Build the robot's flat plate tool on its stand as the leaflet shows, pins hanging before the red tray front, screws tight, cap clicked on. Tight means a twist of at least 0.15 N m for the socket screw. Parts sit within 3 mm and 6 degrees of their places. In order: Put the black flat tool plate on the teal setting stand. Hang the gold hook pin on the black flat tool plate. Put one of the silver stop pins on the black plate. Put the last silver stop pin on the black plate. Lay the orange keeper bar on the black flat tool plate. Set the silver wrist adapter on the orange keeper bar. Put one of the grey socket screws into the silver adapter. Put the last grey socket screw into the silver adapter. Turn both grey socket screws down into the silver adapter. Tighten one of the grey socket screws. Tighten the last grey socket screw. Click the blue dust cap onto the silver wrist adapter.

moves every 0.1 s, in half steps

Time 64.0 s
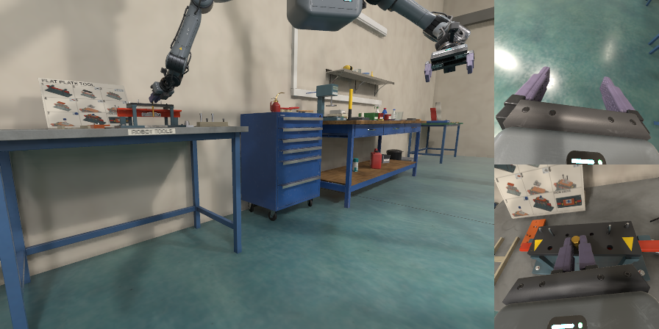C509 R379467577430542557563500578014e455367531 L661461453452562437427512567094e727390559

hold
R500500500
hold
R500500500500500500514
R500500500500500500513
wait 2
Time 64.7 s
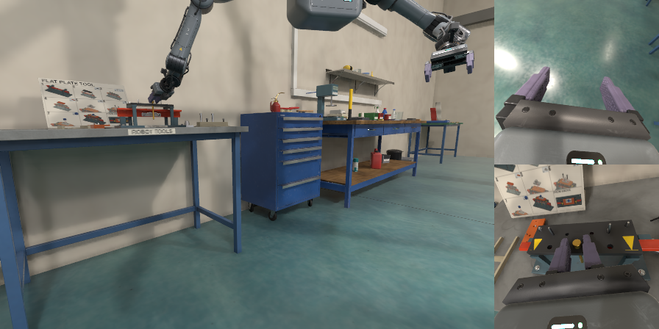C509 R379467577430542557563500578028e455368531 L661461453452562437427512567094e727390559

R502496500500500500503
R509478506
R521464515498502498500
R547478531497506495500
R574504545495508495500
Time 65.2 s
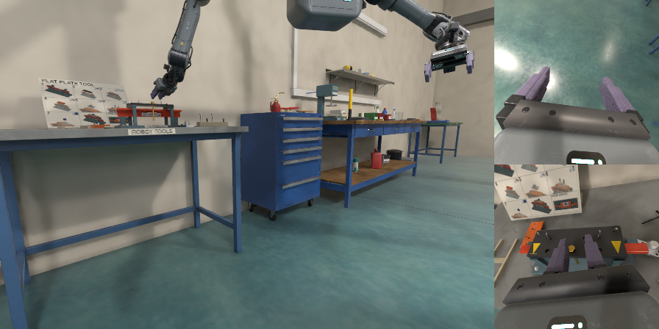C509 R384462580431544558564500576031e453360530 L660461453452561437427512567094e727390559

R589520552495508495500
R589518554495508495500
R587518553493508492500
R589520554493508492500
R591520554493508492500
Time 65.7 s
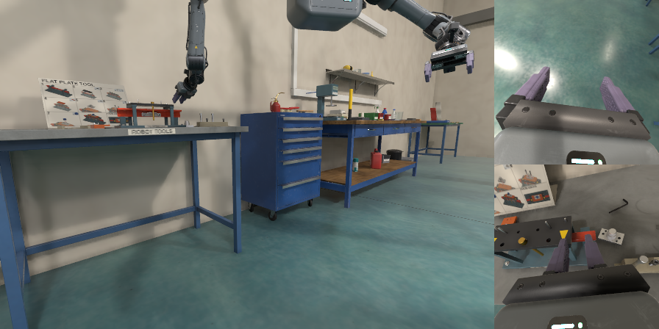C509 R408467595438551560570501572031e453359531 L660461453452562437427512567094e727390559

R591520554493510492500
R587520552495510495500
R584520549495508495500
R573516542495506495500
R552510534497504495500e505520505
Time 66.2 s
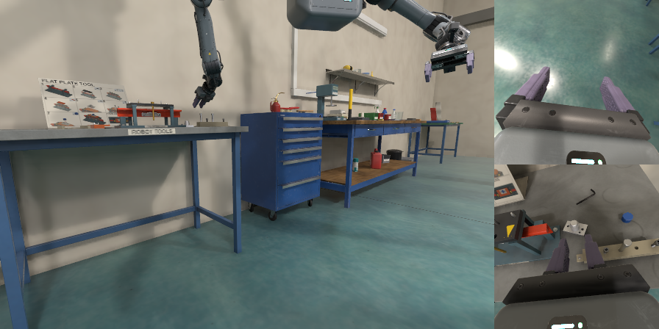C509 R432472609446558561575501566031e453364534 L661461453452562437427512567094e727390559

R527506518e504514501
Re501502496
R500500500500502500500
hold
hold
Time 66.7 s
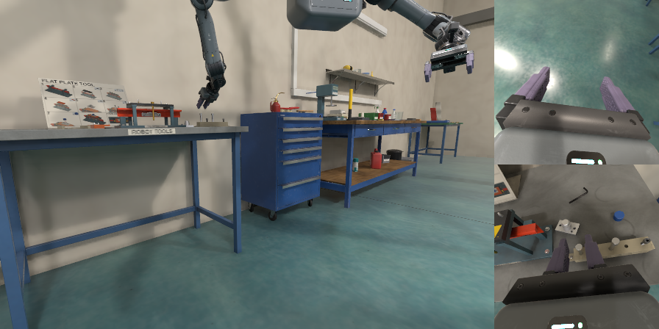C509 R435473611447559562576500565031e454365534 L661461453452562437427512567094e727390559

R497510503
R494520509
R494526511
R492524509
R492524509
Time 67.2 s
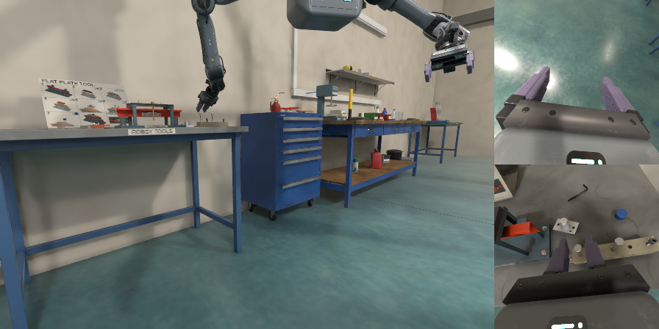C509 R434478613447559562576500565031e455370536 L661461453452562437427512567094e727390559

R492522509
hold
hold
R500500500500500500469
hold
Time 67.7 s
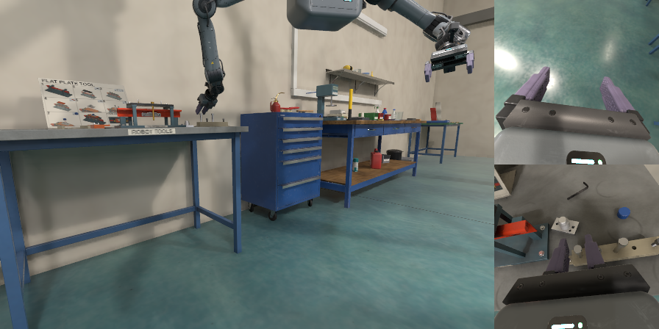C509 R433481614447558562576500565031e456373537 L661461453452562437427512567094e727390559

hold
hold
hold
hold
hold
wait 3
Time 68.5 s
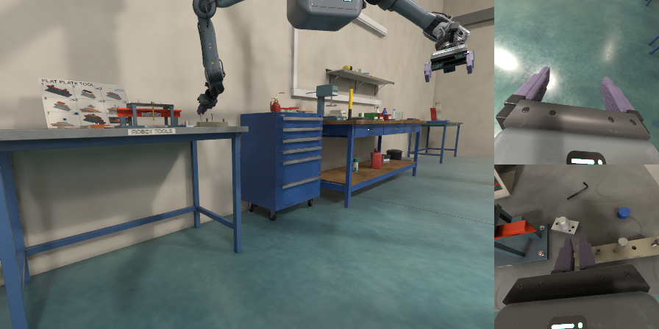C509 R433481614447558562576500565014e456373537 L661461453452562437427512567094e727390559

R500476500
R498450498
R489436494500498500500
R476436487
R457442472500496500500
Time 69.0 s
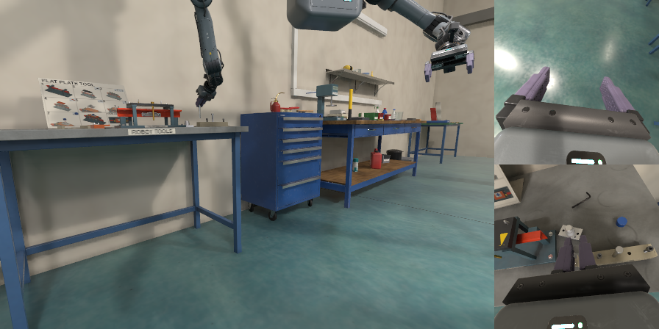C509 R430469612447559561575500566014e453361534 L661461453452562437427512567094e727390559

R437448458500492500500
R427450451500492500500
R427452451500492500500
R427454451500492500500
R425458451500492500500
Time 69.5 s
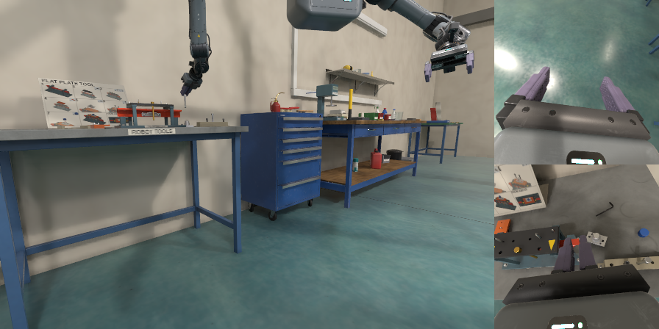C509 R412455600442559557570500571014e452344529 L661461453452562437427512567094e727390559

R421464448500490500500
R419472448500490500500
R420480446500490500500
R418486445500490500500
R416490445500490500500
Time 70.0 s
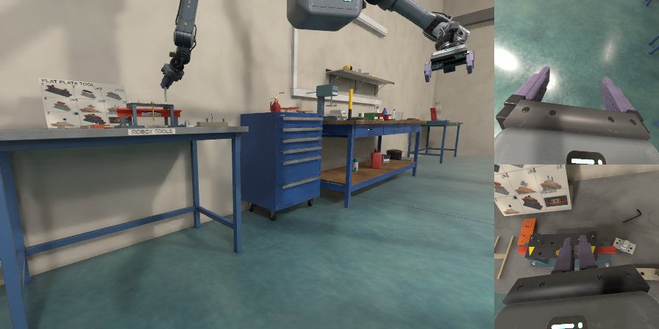C509 R389448585438559552564500577014e452337526 L661461453452562437427512567094e727390559

R418494445500492500500
R420500446500492500500
R424508447498490502500
R436512455498492502500
R454514468500494500500
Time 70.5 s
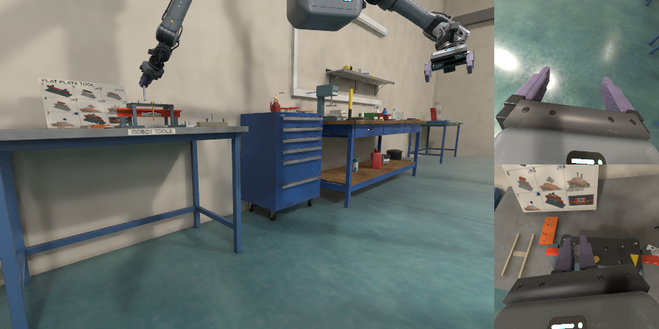C509 R368449571434559546558500582014e452343527 L661461453452562437427512567094e727390559

R475508482
hold
R500500500
hold
R500502500
R500508502
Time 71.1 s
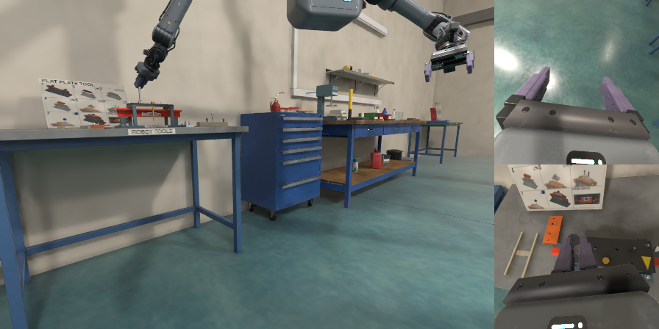C509 R365450569433559545556500583014e452346528 L661461453452562437427512567094e727390559

R502514502
R502518500
R500516498
R500510500
hold
